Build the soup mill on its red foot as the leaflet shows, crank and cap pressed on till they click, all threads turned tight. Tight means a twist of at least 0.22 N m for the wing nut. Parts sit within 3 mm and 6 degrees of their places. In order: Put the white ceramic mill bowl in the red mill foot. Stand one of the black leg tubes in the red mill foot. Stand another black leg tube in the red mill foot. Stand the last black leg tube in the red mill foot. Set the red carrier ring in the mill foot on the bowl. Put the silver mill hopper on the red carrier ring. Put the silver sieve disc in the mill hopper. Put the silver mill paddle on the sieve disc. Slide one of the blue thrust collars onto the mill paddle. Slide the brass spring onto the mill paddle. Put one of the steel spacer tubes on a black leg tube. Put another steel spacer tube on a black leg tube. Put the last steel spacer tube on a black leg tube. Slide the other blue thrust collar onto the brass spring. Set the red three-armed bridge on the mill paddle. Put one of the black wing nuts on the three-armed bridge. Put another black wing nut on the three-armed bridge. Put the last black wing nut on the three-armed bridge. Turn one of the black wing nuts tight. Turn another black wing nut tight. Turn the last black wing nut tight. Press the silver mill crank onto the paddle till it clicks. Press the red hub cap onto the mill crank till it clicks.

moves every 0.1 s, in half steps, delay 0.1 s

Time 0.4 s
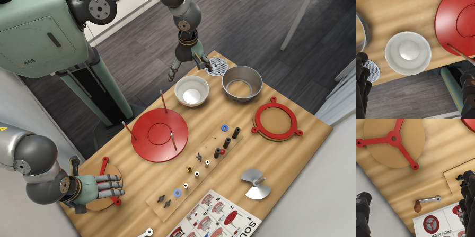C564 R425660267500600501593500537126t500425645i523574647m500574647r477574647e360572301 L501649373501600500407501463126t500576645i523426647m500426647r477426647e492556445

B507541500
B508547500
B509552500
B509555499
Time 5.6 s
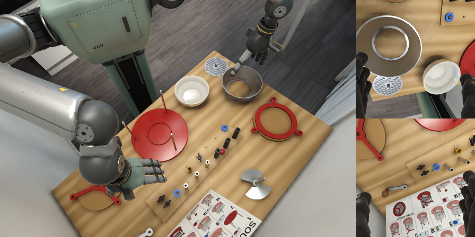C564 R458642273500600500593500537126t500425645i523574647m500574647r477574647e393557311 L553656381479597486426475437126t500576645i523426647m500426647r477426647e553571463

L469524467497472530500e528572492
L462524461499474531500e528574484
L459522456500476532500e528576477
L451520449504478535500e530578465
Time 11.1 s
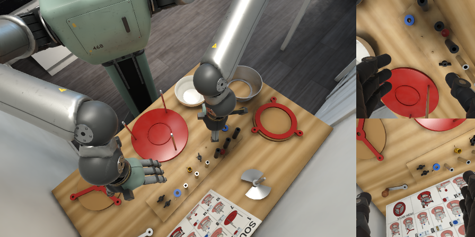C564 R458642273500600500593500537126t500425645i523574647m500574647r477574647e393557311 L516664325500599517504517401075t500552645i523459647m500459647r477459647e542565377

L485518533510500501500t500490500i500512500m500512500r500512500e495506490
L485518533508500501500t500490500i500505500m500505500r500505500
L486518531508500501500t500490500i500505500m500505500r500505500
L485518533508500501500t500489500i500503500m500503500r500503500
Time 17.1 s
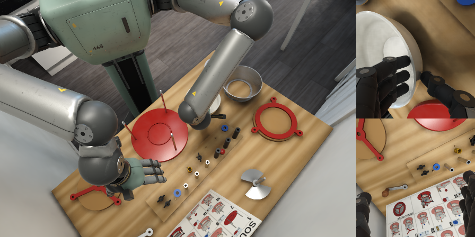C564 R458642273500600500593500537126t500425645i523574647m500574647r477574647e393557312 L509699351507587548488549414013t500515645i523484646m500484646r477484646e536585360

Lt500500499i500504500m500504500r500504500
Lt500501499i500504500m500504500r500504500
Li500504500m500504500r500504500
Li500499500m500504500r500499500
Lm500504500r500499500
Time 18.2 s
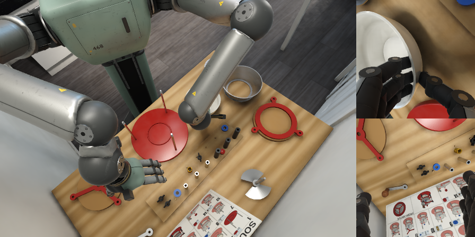C564 R458642273500600501593500537126t500425645i523574647m500574647r477574647e393557312 L509699351507587548488549414000t500511643i523491646m500495645r477491646e536585360

L497468501
L497462501m500517491
L497460501i500521490
L499460502
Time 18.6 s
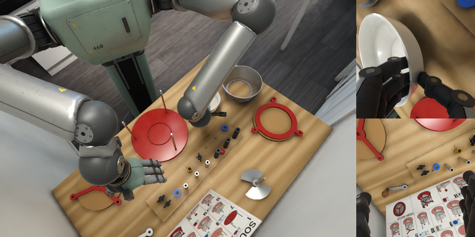C564 R458642273500600500593500537126t500425645i523574647m500574647r477574647e393557312 L508693351507587548488548413000t500510642i523489647m500494646r477491646e537582362

L499466502t500472482i500523488r500520489
L497480501
hold
L497496501
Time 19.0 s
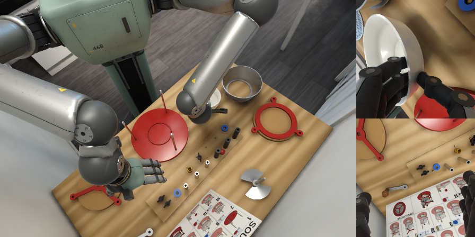C564 R458642273500600500593500537126t500425645i523574647m500574647r477574647e393557312 L509688351507588548488548413000t500509642i523489647m500494646r477490646e537578364

hold
L498494499
L501476492503494499500
L503460478504488499500
L505458458506478500500t500473483r500521489e473480485
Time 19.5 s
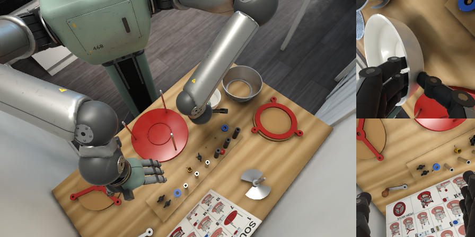C564 R458642273500600500593500537126t500425645i523574647m500574647r477574647e393557312 L509685349506587549491549413000t500509642i523489647m500494646r477490646e537576364

L507464439506470500500e459476477
L505460437508466501500e458484474
L502450442508464501500e457484476
L494446452508464501500e458480480
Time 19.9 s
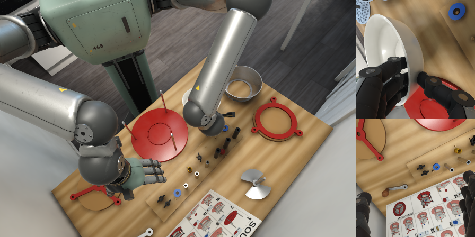C564 R458642273500600501593500537126t500425645i523574647m500574647r477574647e393557312 L510676337493585553510553416000t500510642i523489647m500494646r477490646e529571360

L489444461508466501500t500473484i500524487e457478484
L486444466508466502500e460480487
L485444468508464502500e465482491
L482444471508464502500e471484493
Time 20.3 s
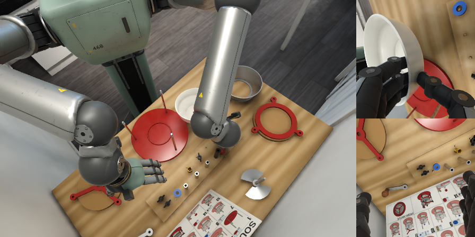C564 R458642273500600500593500537126t500425645i523574647m500574647r477574647e393557311 L508665329480582553529557423000t500510642i523489647m500494646r477490646e524567359

L478446476508466502500e481486500
L473448485507466504500e499486510
L467450492507466504500e517488520
L460458500507464504500e540500527
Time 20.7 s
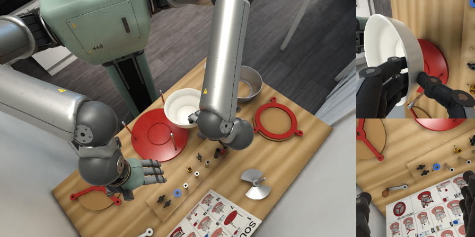C564 R458642273500600501593500537126t500425645i523574647m500574647r477574647e393557311 L503653322462579548548561437000t500510642i523489647m500494646r477490646e524562362

L456468507506464506500e561518534
L452478514506466506500e575534543
L445484520506466506500t500474485i500525486e581548549
L442488524506466508500e582560553
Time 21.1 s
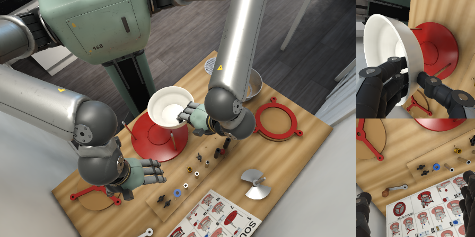C564 R458642273500600501593500537126t500425645i523574647m500574647r477574647e393557311 L493646323448576539561565454000t500510642i523489647m500494646r477490646e540568372

L443490526504466508500e574564553
L448490524503470505500
L459492516503476505500
L476494509503486505500
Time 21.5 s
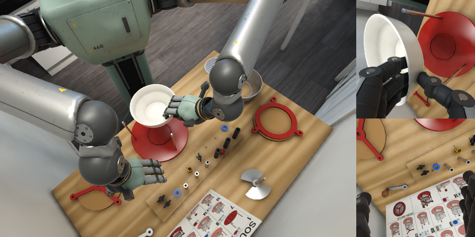C564 R458642273500600500593500537126t500425645i523574647m500574647r477574647e393557312 L483645327438573528567568469000t500510642i523489647m500494646r477490646e551578381

hold
L496498501
hold
L497498503499500502500
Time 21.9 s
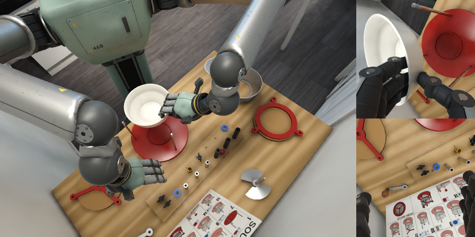C564 R458642273500600501593500537126t500425645i523574647m500574647r477574647e393557311 L480644328435572525567569474000t500510642i523489647m500494646r477490646e554581383

hold
L497508501
L496530499501500503500t500474486i500525485r500522488
L496552499
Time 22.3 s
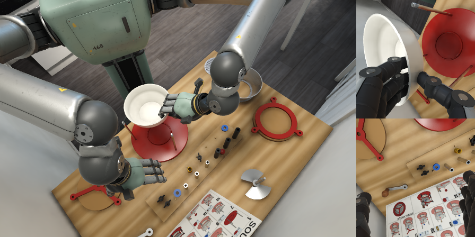C564 R458642273500600500593500537126t500425645i523574647m500574647r477574647e393557312 L480645328435572525567569474000t500510642i523489647m500494646r477490646e554582383

L497566501499500502500
L499574504
L499576504
L497576503e491530481
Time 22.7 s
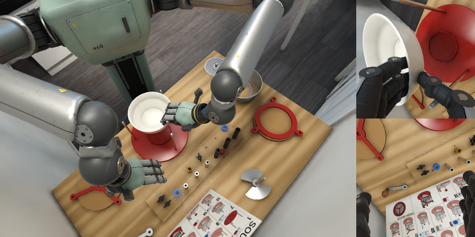C564 R458642273500600501593500537126t500425645i523574647m500574647r477574647e393557311 L480660328435572525567570474000t500510642i523490647m500494646r477491646e555589381

L497576503e491530482
L497576501
L499576502
L499568502
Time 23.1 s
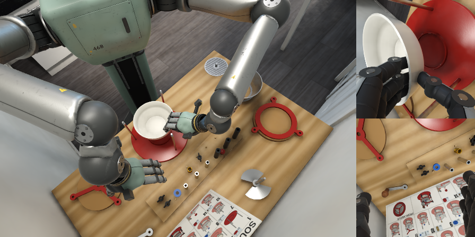C564 R458642273500600500593500537126t500425645i523574647m500574647r477574647e393557312 L480679328435571525567570474000t500510642i523490647m500494646r477491646e553598377

L499558504
L497538501
L497514501
hold
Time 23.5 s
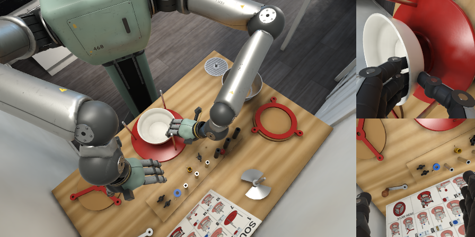C564 R458642273500600500593500537126t500425645i523574647m500574647r477574647e393557312 L480690328435571525567570474000t500510642i523490646m500494646r477491646e553603376

hold
Lt500475487i500525485
hold
L497500501500500500500
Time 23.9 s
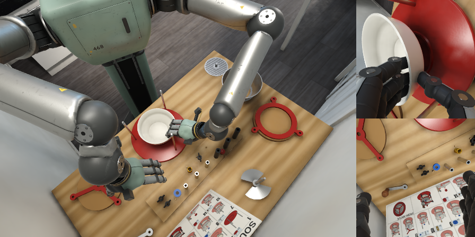C564 R458642273500600500593500537126t500425645i523574647m500574647r477574647e393557312 L480691328435572524567570474000t500510642i523490646m500494646r477491646e553603376

L498504499501500498500
L496506499501500498500
L496508499499500497500
L497508501
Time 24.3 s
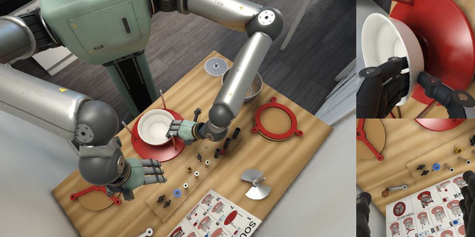C564 R458642273500600500593500537126t500425645i523574647m500574647r477574647e393557312 L480692327436573524568569474000t500510643i523490646m500494646r477491646e552604375

L499508502
L499508502
L497508501
L497508501
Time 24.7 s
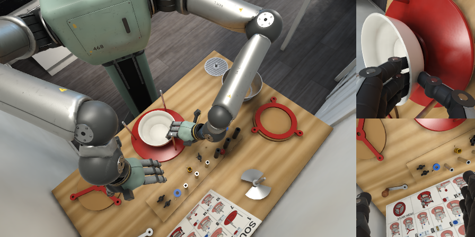C564 R458642273500600500593500537126t500425645i523574647m500574647r477574647e393557312 L480694327437574524569568473000t500510643i523490646m500495646r477491646e552605374

L497508503
L497504503
L499496502
hold
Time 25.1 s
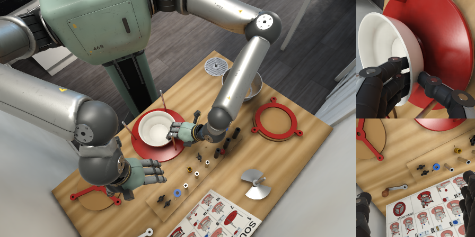C564 R458642273500600500593500537126t500425645i523574647m500574647r477574647e393557312 L480696327436573524568568473000t500511643i523491646m500495646r477491646e551606374

hold
hold
hold
Li500525484r500522487
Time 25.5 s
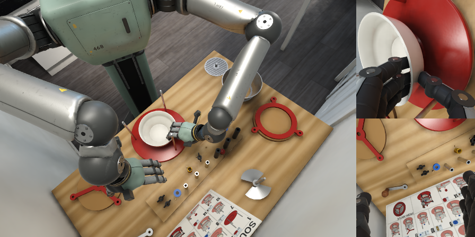C564 R458642273500600501593500537126t500425645i523574647m500574647r477574647e393557312 L480696327437574524569568473000t500511643i523491646m500495646r477491646e551605374

L497496503
L497488503
L497480501
L497478501
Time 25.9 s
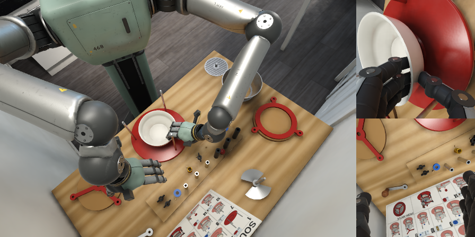C564 R458642273500600500593500537126t500425645i523574647m500574647r477574647e393557312 L480695327437574524569568473000t500511643i523491646m500495646r477491646e551605374

L499480502
L499486502
hold
hold
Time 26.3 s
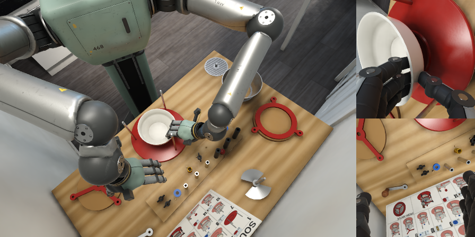C564 R458642273500600500593500537126t500425645i523574647m500574647r477574647e393557312 L480692327437574524569568473000t500511643i523491646m500495646r477491646e552603375

hold
L496498501498500493500
L496500501495500488500
L496504501497500491500
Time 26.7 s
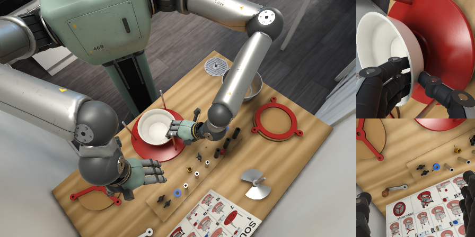C564 R458642273500600500593500537126t500425645i523574647m500574647r477574647e393557312 L480692327439576523571565472000t500511643i523491646m500495646r477491646e552602375

L497508501499500497500
L497510503
L497508501
L497508501
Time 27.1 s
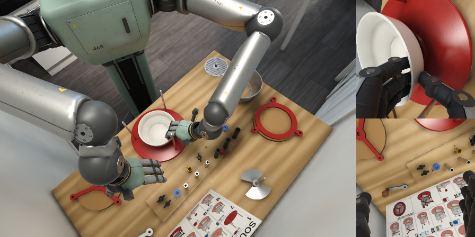C564 R458642273500600500593500537126t500425645i523574647m500574647r477574647e393557312 L479694327442578522573562472000t500511643i523491646m500495645r477491646e551603374

L499508502
L499506502
hold
Lm500516492r500522487
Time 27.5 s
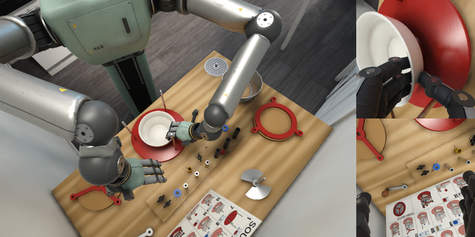C564 R458642273500600500593500537126t500425645i523574647m500574647r477574647e393557312 L479696327441578522573563472000t500511643i523491645m500495645r477491646e551604374

L497496501
hold
hold
hold
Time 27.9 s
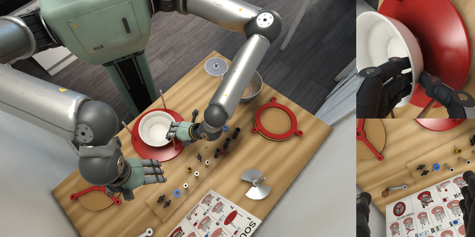C564 R458642273500600501593500537126t500425645i523574647m500574647r477574647e393557312 L479696327442578522573563472000t500511643i523491645m500496645r477492646e551604374

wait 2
L497490503
L497482503
L497478501
L499480502
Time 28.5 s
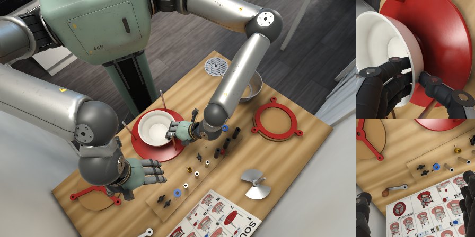C564 R458642273500600501593500537126t500425645i523574647m500574647r477574647e393557312 L479694327442578522573562472000t500511643i523491645m500496646r477492646e552603374

L499488502
hold
hold
L497496501
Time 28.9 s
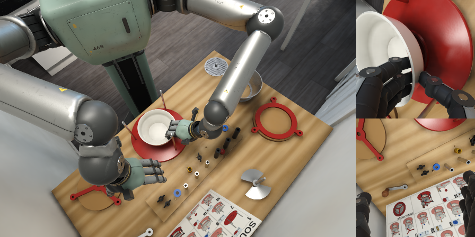C564 R458642273500600500593500537126t500425645i523574647m500574647r477574647e393557312 L479692327442578522573562472000t500511643i523491645m500496646r477492646e552602375

hold
hold
L497496503
hold
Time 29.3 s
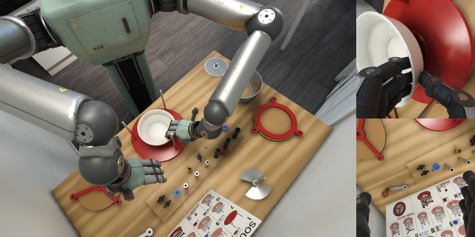C564 R458642273500600500593500537126t500425645i523574647m500574647r477574647e393557312 L479692327442578522573562472000t500511643i523491645m500496646r477492646e552602374

hold
hold
L497498501499500497500
L497498501495500490500
L497500501493500487500
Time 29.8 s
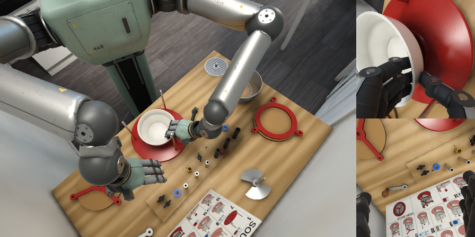C564 R458642273500600500593500537126t500425645i523574647m500574647r477574647e393557312 L479692327442579522573562471000t500511643i523491645m500496646r477492646e552602374

L497504501
L499508502
L499510502
L499508502
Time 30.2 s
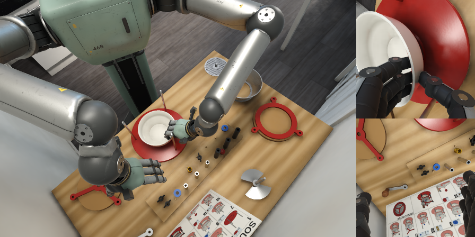C564 R458642273500600500593500537126t500425645i523574647m500574647r477574647e393557312 L479694327447583519577556470000t500511643i523491645m500496646r477492646e551602374

L497508503
L497506503
L497496501
hold
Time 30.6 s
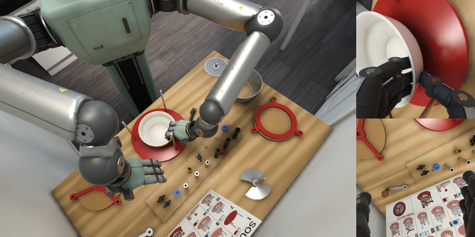C564 R458642273500600500593500537126t500425645i523574647m500574647r477574647e393557312 L479696327447583519577556470000t500511643i523492645m500496645r477492646e551603374

hold
hold
hold
hold
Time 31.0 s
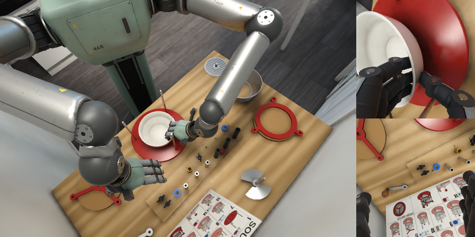C564 R458642273500600501593500537126t500425645i523574647m500574647r477574647e393557312 L479695327447583519577556470000t500512643i523492645m500496645r477492646e551603374

L499498504500500500500t500476488i500521488m500513493r500520489
Lt500489495i500510495m500506497r500510495
Lt500501500i500501500m500500501r500499500
L497498501i500499500m500499500
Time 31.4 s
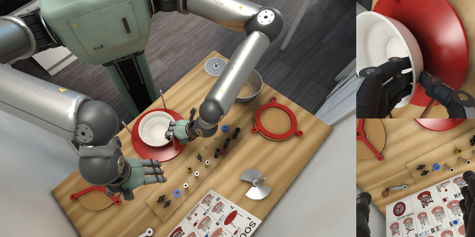C564 R458642273500600500593500537126t500425645i523574647m500574647r477574647e393557312 L479695327447583519577556470000t500512643i523491645m500495646r477492646e551603374

Lt500501500
Li500500499m500500499r500500499
Lt500502500i500499499m500499499r500499499
Lt500506500i500495499m500493499r500494499
L499498502501500498500t500513501i500489500m500484500r500488500
